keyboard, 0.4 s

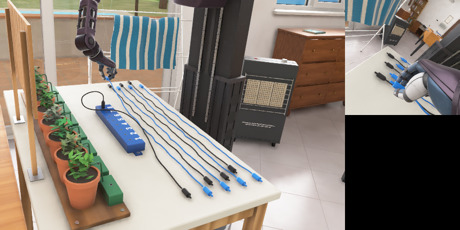R -249 469 1425, -1 99 14, 87 -6 49, 11, tips 13 26 104, 20 49 105, 5 50 105, -8 35 49, -18 34 44. Base. Camera 536, 4 40 92, 100 -9 0

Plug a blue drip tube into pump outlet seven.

> d1 r21 s4 k2 e1 j1 x11 thumb 2 19 -8 index -2 -9 -4 middle 0 -8 -4
